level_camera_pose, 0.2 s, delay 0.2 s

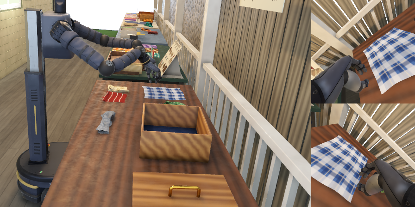R 28 574 2082, 0 100 0, 99 0 12, 21, tips 15 29 124, 24 65 125, 6 65 125, -10 40 66, -22 39 60. L 2 574 2318, 0 100 0, -99 0 -11, 21, tips 15 -29 124, 24 -65 125, 6 -65 125, -10 -40 66, -21 -39 59. Base. Camera 686, 3 33 94, 100 -8 0
R507644770500600500599500512021t500500500i500500500m500500500r500500500l500500500 L500644830500600500401500489021t500500500i500500500m500500500r500500500l500500500 B500500500

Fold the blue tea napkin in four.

R507643770500600500599500512022t500500501 L500643829500600500401500489021r500500499l499500500 B575497449
